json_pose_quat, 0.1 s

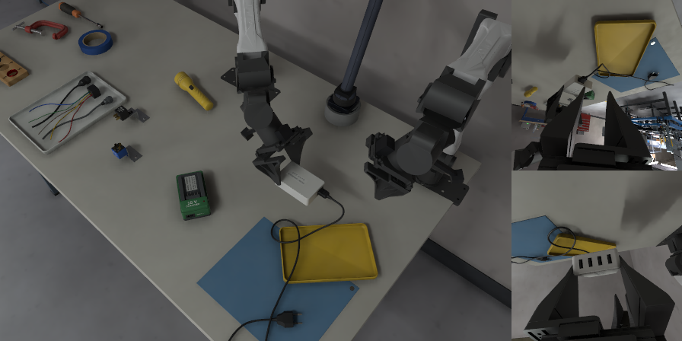R 339 43 906, 4 71 -71, -100 5 -1, 66. L 308 257 989, 25 -47 -84, 89 45 2, 36. Camera 847 389 1713, -46 -40 -79, -63 78 -3
{"right": {"position": [0.339, 0.043, 0.906], "rotation": [0.282, -0.636, 0.669, 0.261], "gripper": 0.066}, "left": {"position": [0.308, 0.257, 0.989], "rotation": [0.242, 0.504, 0.817, -0.139], "gripper": 0.036}}

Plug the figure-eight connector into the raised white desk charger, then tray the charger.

{"right": {"position": [0.362, 0.081, 0.896], "rotation": [0.283, -0.641, 0.664, 0.261], "gripper": 0.056}, "left": {"position": [0.316, 0.303, 0.996], "rotation": [0.252, 0.452, 0.848, -0.118]}}
